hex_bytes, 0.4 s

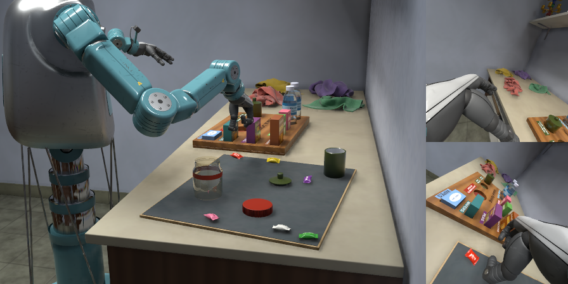R 79 386 1448, -1 100 0, 61 0 79, 26, tips 16 18 107, 16 74 108, 6 44 75. L -197 237 2016, 80 57 -18, -22 0 -98, 96, tips 15 12 123, 21 -106 124, 4 -106 125. Base. Camera 484, -1 28 96, 100 2 0

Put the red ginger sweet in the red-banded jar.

7B77C0A1F7FB7F98ACC448018127FB8057D17FF8008007EA800800800800800800000800800800800800800800800800800800800
